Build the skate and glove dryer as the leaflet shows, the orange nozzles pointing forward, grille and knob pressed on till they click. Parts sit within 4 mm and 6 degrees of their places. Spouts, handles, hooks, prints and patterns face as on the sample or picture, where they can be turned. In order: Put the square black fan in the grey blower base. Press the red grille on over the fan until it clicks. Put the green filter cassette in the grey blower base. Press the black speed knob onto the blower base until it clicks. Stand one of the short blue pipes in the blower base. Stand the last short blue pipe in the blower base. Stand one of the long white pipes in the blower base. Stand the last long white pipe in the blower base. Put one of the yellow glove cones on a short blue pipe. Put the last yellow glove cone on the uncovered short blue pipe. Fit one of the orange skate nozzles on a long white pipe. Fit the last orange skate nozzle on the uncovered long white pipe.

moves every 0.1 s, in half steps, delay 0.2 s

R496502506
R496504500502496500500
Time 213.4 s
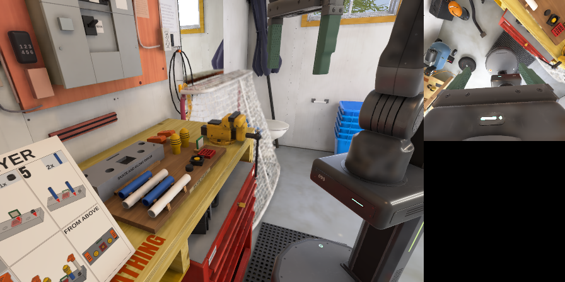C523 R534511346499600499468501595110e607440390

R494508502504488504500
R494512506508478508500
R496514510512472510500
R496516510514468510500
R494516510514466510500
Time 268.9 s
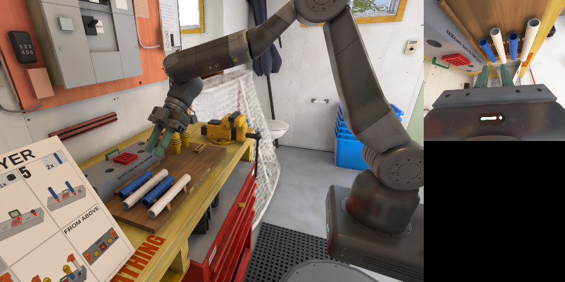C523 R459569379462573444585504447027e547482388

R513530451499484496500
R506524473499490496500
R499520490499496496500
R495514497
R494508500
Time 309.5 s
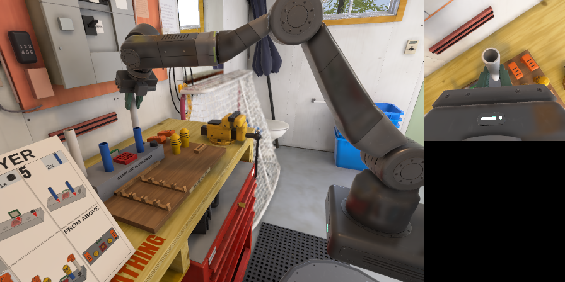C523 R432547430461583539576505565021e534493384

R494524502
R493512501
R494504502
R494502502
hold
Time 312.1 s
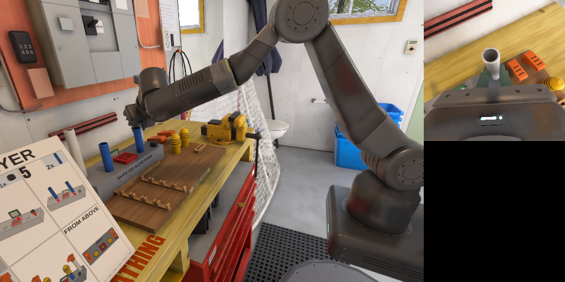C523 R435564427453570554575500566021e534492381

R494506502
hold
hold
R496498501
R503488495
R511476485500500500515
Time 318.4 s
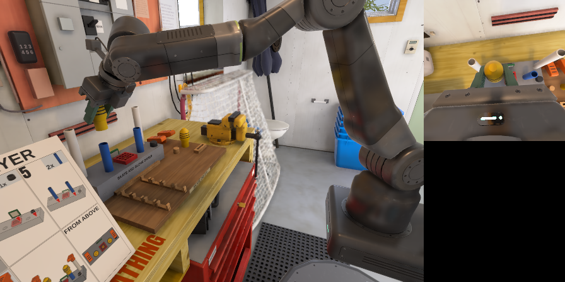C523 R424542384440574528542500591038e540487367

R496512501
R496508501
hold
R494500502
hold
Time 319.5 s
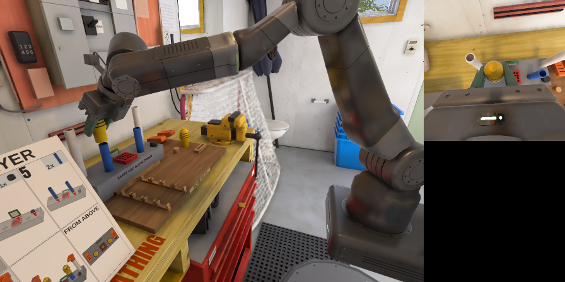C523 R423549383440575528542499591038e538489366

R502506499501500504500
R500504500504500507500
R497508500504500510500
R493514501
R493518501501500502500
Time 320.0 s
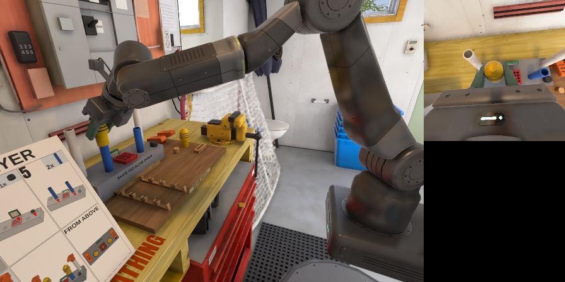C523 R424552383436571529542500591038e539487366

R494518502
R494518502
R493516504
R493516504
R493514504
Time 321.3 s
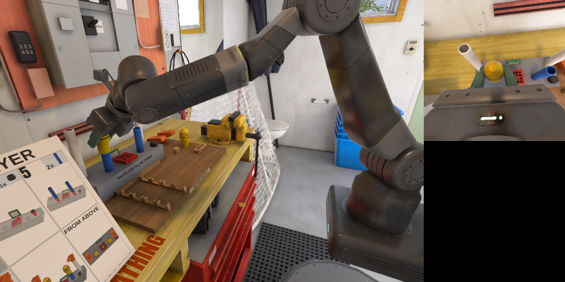C523 R424556383435570530541500591038e538489366

hold
R494506502
hold
hold
R497494500
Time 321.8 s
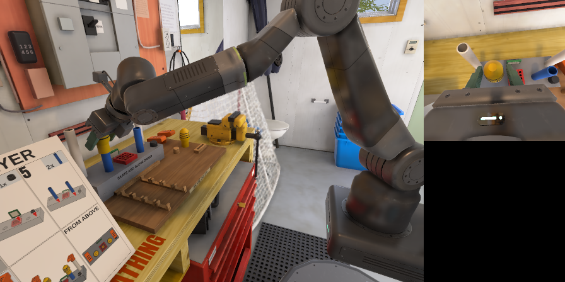C523 R424558383436570530541499591053e538489366

R507486496
R520474493500500500504
R539460493
R555452496500500503500
R569460514500504503500
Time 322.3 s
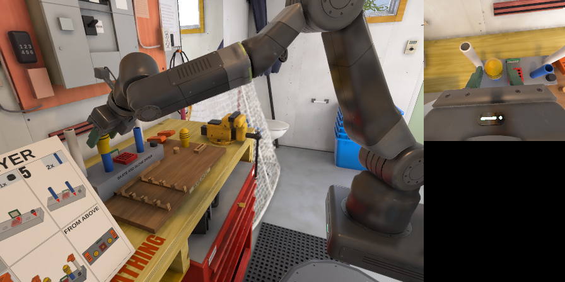C523 R427554382435570530541500591053e541486366

R576476535500508503500
R577494557500510500500
R576506571500512497500
R570518580500514497500
R566526584499518496500
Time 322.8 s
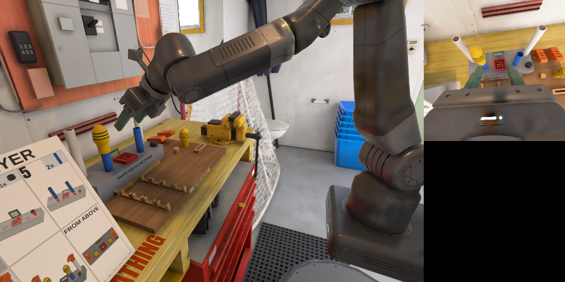C523 R448546390435568534546500589057e561474371

R561530587497518497500
R558532587497518497500
R555536587499518496500
R553538587499520496500
R548544588497520497500
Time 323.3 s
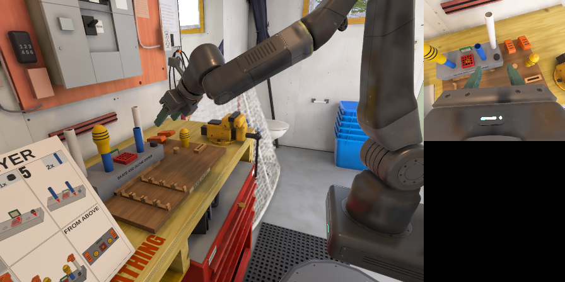C523 R467554413443570542560501580057e567471378

R540548588497520497500
R525548580497518497500
R511546564496514495500
R499534544499508496500
R491522524500504497500
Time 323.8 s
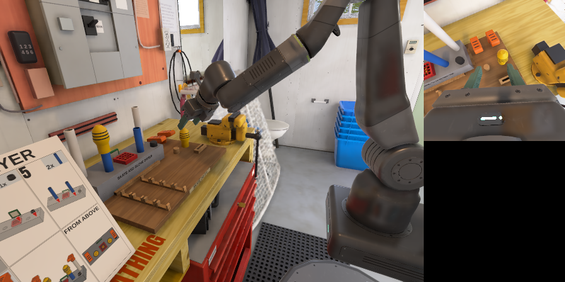C523 R478566435453573549573501569057e563473386

R491512511
R492506507
hold
R494498502
hold
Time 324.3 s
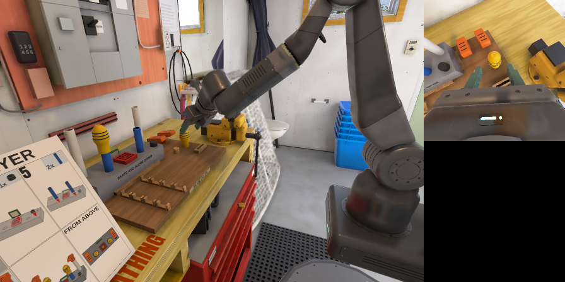C523 R478571440455574550575500567057e559475388

hold
R489508509
R483520517
R471536528
R465544533500502500500
R470540532
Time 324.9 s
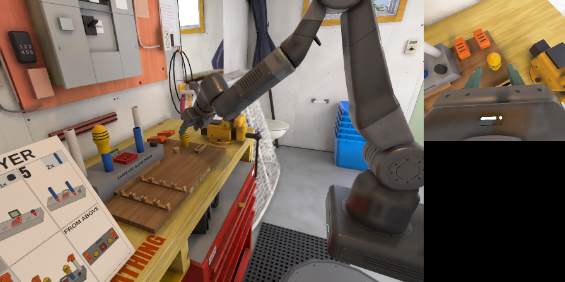C523 R476574442455574550575500567057e557477389

R476528524
R480516517
R485510513
R489504509
hold
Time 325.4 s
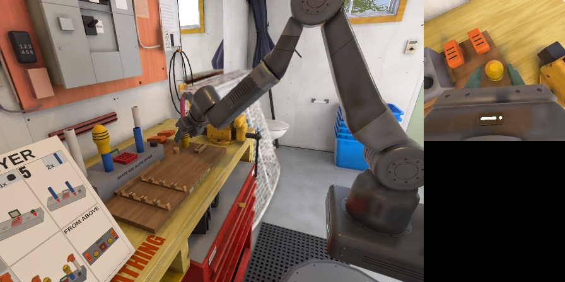C523 R470583448456574551575500566057e548483395

hold
R494498502500500500460
R494498502500500500460
R494498502499500498460
hold
R493496504500500500500
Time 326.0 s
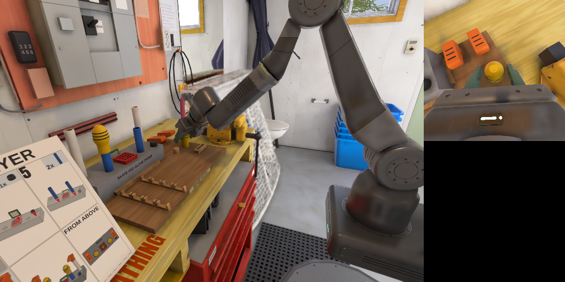C523 R470584448456574551575500566057e547484395

R493496504500500500460
R493494504
R494482502
R494468502
R493450501501500502500
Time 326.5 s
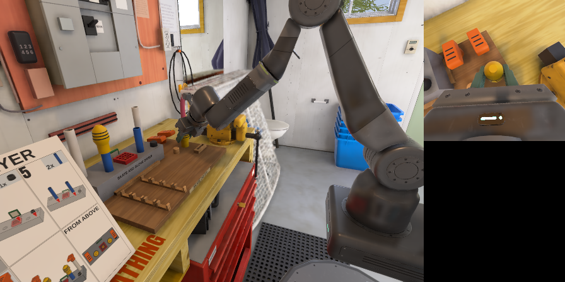C523 R470583449456574550575500566038e547484395

R489436496503498503500
R477424483503494500500
R461420465504488499500
R445424450503484497500
R436432439502482496500
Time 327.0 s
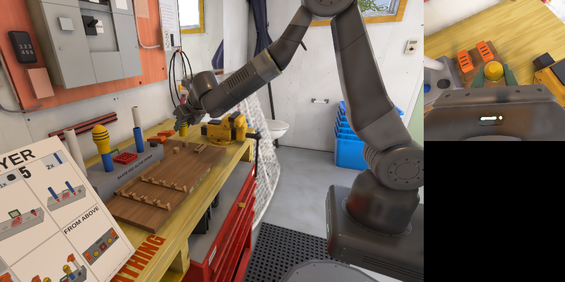C523 R468569446454573551574500568038e553479391

R432440432498480494500
R429446429495476494500
R428450427495474494500
R431456428493474495500
R439466437492476497500
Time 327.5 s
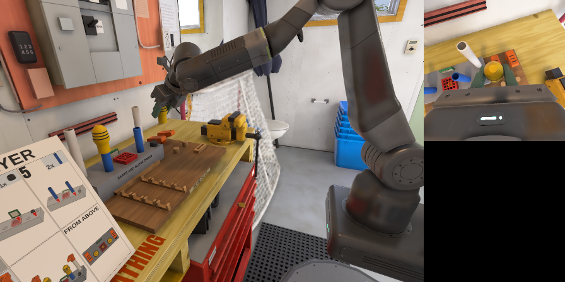C523 R452552429448575542560497580038e553478383

R448476447495480497500
R461494465497486497500
R473506478499492498500
R485514489499496498500
R492514497
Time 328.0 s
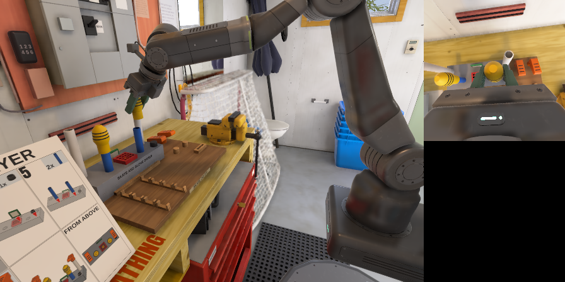C523 R438544413444578527543499590038e548481379

R494512502
hold
R494502502
R496500501
hold
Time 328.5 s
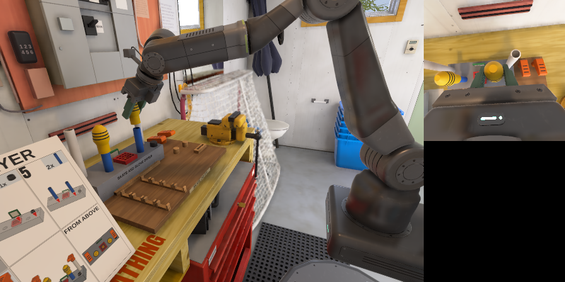C523 R437547412444579526542499591038e546482379

hold
R493508504498500501500
R490518504
R491520502
R494514502501500502500
R498508501
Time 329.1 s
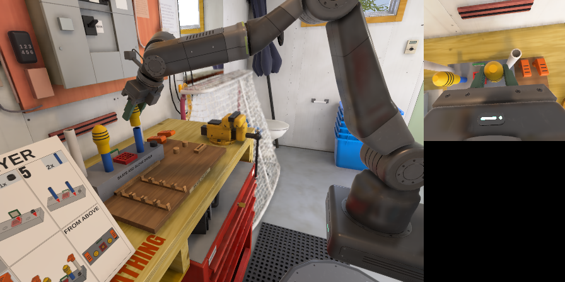C523 R437549412444579526542500591038e546483379

R502506499501500504500
R500506500504500507500
R497510503505500509500
R494514502502500506500
R494516502
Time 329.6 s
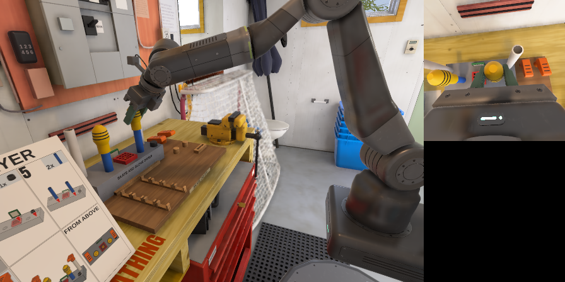C523 R437552412441576527542500591038e547482379

R493518504
R493518504
R493518504
R493516504
R493516504
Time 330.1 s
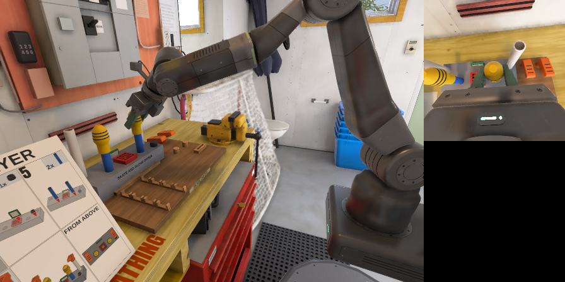C523 R437555412439574528541500591038e546482379

R493518504
hold
hold
R493512504
R494508505499502498515
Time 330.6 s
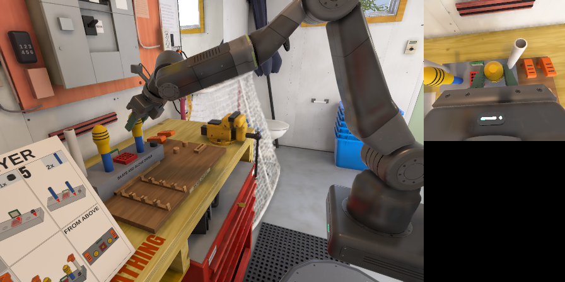C523 R437557412438573528541500591038e545483379

R494506505
hold
hold
hold
R494498502
R498494501
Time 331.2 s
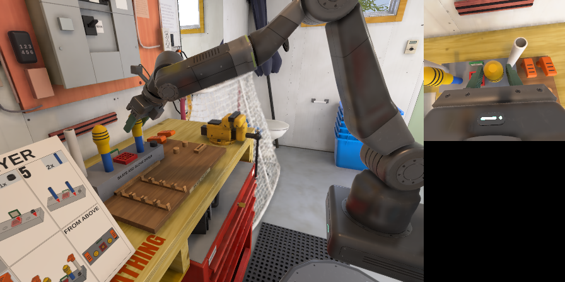C523 R437558412439574528542500591053e545483379

R506486498
R516474494500500500492
R530458489500496503500
R543450489501494504500
R545456500500496503500
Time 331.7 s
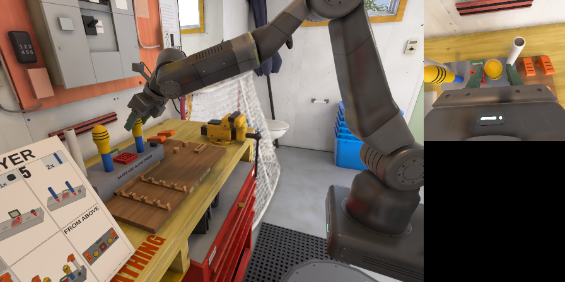C523 R439555411438574528542500591053e548481378

R539474514500498500500
R530496535
R525516553500502497500
R514538570499504496500
R506556580498504494500
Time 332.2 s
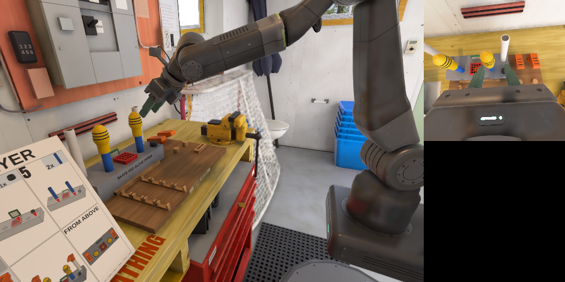C523 R452547414436572527539501592045e561474380

R498564582498504494500
R488566577498504494500
R479568564500502494500
R471560549
R474542531500500497500
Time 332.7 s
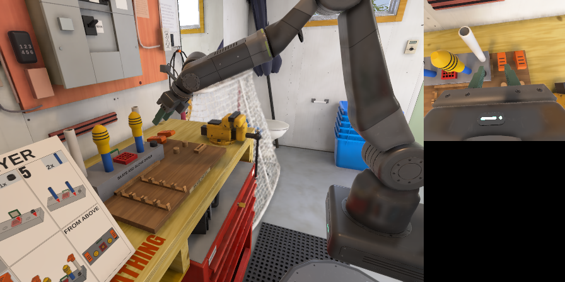C523 R453561432440575527542501591045e553478387

R480524517
R489512509
R492506507
hold
hold
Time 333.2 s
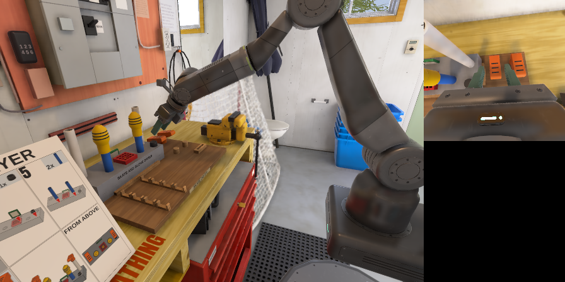C523 R449571439442576527542500591045e545485391

R494500502
hold
R493502504
R488510508
R479522513500500503500
R466538519
R458548521503498503500
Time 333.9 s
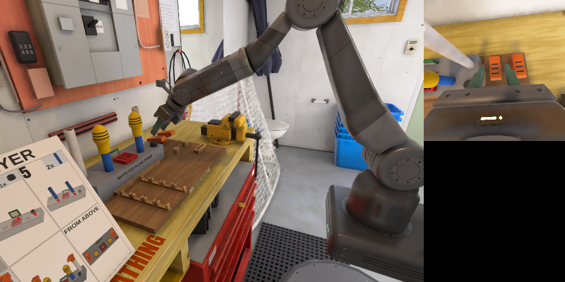C523 R448572439441576527542500591045e544485392

R459544520
R469532516
R478520514
R484514512
R488508508
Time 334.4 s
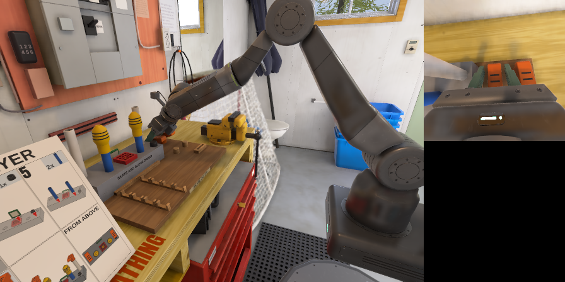C523 R440582443440575528541500591045e535494395

hold
hold
R497500505500502500460
R494500505500502500460
R494500505500500500460
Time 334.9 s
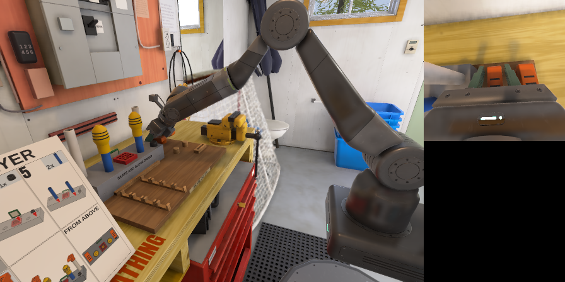C523 R438584444440575528542500591045e533496396

R494500505500500500460
hold
hold
R495498507
R497484505
R497466503
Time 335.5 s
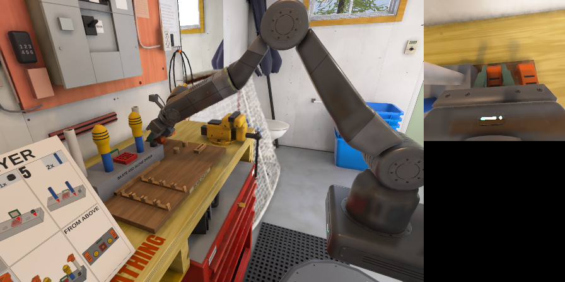C523 R438584444439574528542500591029e533496396

R497446503498500501500
R498430501500500503500
R498408501501502504500
R497394497501506504500
R498388489500506503500
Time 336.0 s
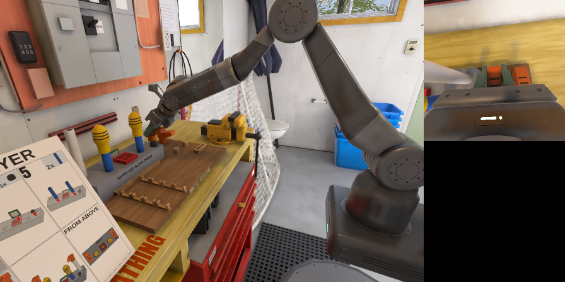C523 R439571443438573528542501591029e540489394

R497390481498506501500
R496394471
R494400460499504498500
R492420446
R490444431499498496500
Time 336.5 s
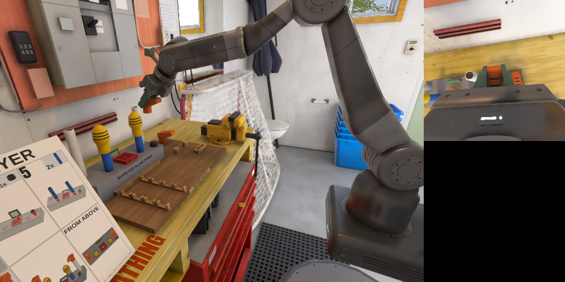C523 R440544439438572531546502589029e547482389

R483468414496494490500
R478486399497494487500
R466494394497494487500
R456494395498494489500
R444494400496496490500
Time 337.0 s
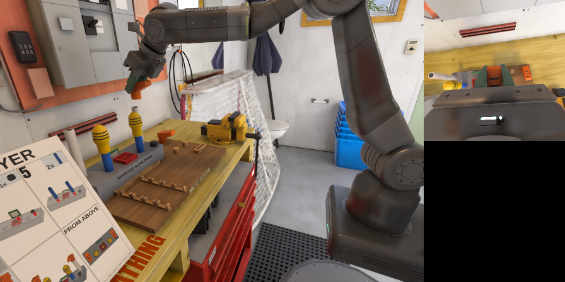C523 R438530418442577528544501590029e549480381

R434494404498498491500
R424494410
R418494415497500500500
R421498426497500503500
R430504436
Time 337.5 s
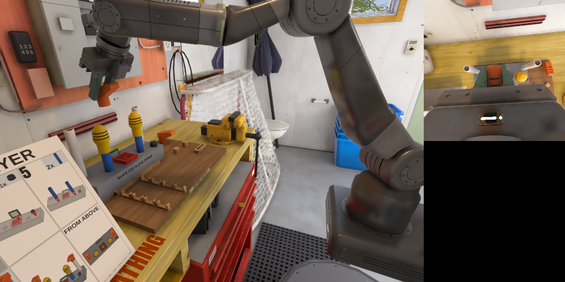C523 R423529391448582525542498591029e535491370

R448512456
R462518472
R477516489498498501500
R485514495
R490508501
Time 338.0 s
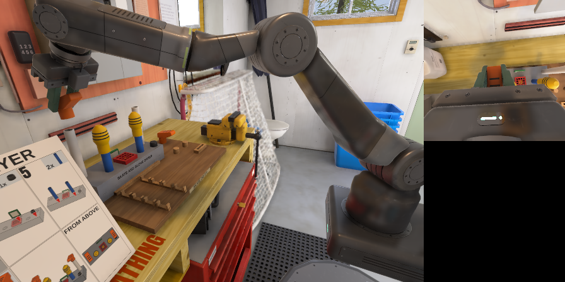C523 R410532376447581524542500591029e522506363

R489504499
hold
hold
hold
hold
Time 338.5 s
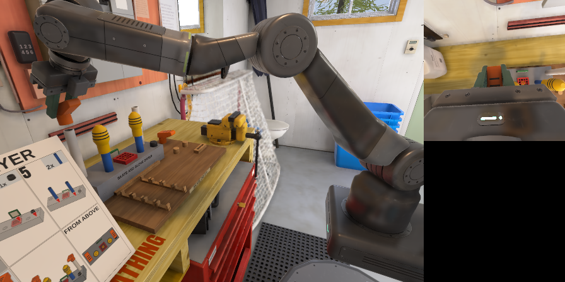C523 R409535375447581523541501591029e522506363

R490498501
R491500502
hold
R491498502
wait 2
R489504499500502497500
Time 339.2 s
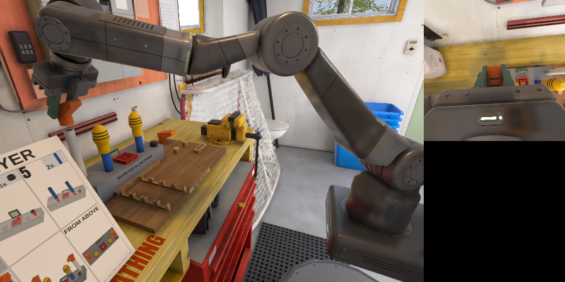C523 R410535375447581523541500591029e522505363

R487512501
R487516501
R490512501
R494506500
R496504498501500504500
R496506498504502507500
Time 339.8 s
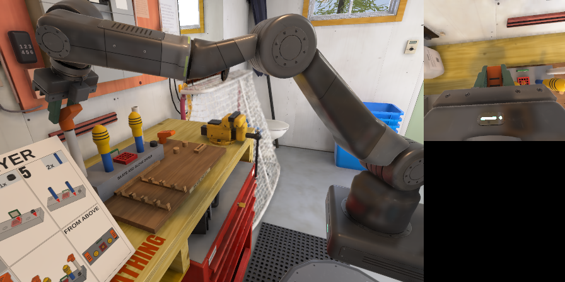C523 R409538375448582524541500591029e522506363

R496510498505500509500
R493514501502500506500
R491516502
R491518502
R491518502
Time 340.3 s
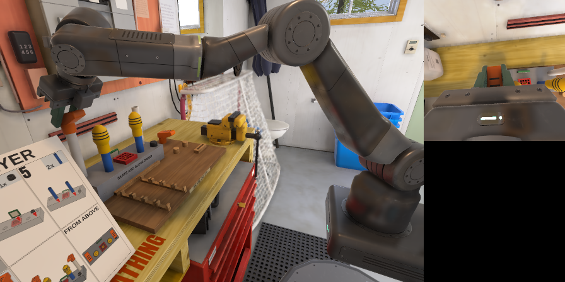C523 R410540375443578526541500591029e526501362

R490516501
R490514501
R491514502
R491514502
R491518502
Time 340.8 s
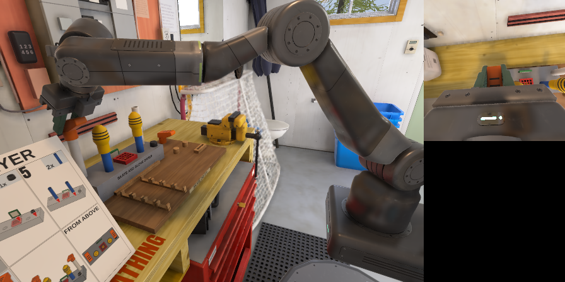C523 R410544375443578526542500591029e526501362

R491524502
hold
hold
R491516502
R493508501499500493513
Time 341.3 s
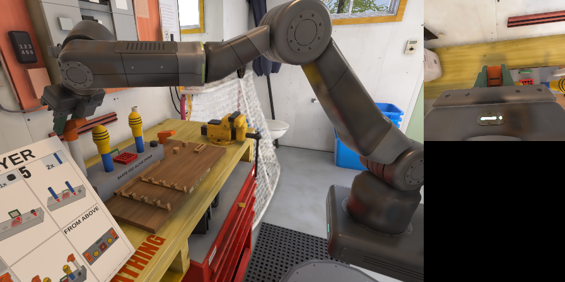C523 R410544375441576526541501591029e526501362

R493506501
hold
hold
hold
hold
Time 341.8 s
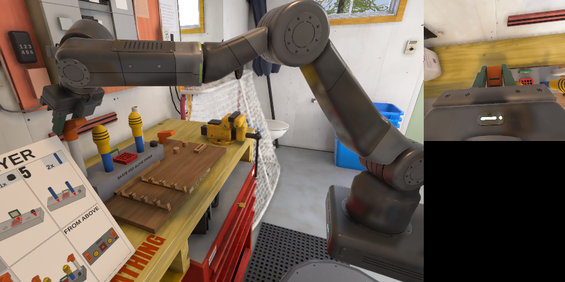C523 R410545375443578526541500591042e526501362

R494496500
R503484495
R516468491500500500504
R536444487498494504500
R551428485498488507500
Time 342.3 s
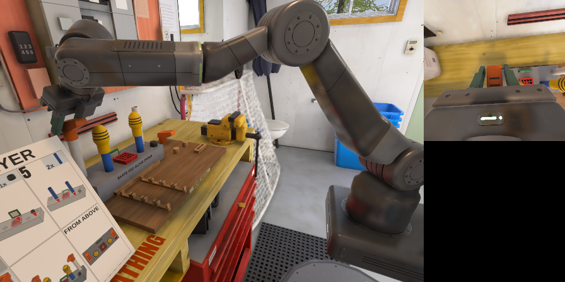C523 R411544374443578526541500591042e526500362

R560424492501484510500
R562434507501484510500
R560452529499486508500
R555470550501490507500
R548494572502494506500
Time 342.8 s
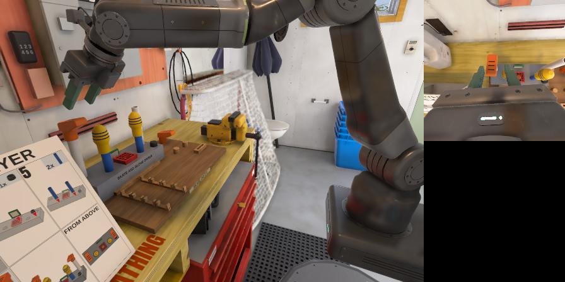C523 R426527372435573519531502595046e545483365

R544512586501498504500
R538526595501500504500
R535534597501500504500
R532540597503502503500
R534544596504502505500
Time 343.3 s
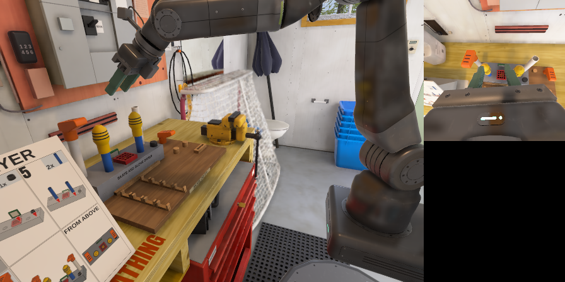C523 R441527395429569517526503597046e562473375

R531548593504502505500
R531552593503504503500
R531556590504506502500
R531560590503508500500
R530564588502510496500
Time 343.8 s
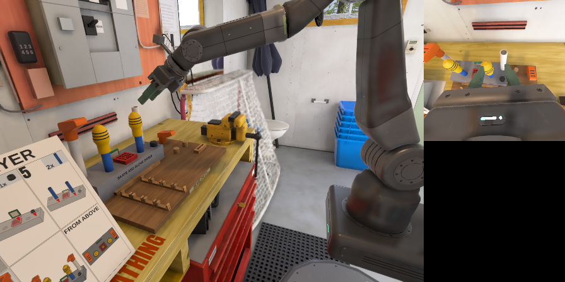C523 R451540420427565520528502596046e564473383

R527568588499514490500
R523572586498514489500
R515574583495514488500
R500572572496512490500
R488566559498508491500
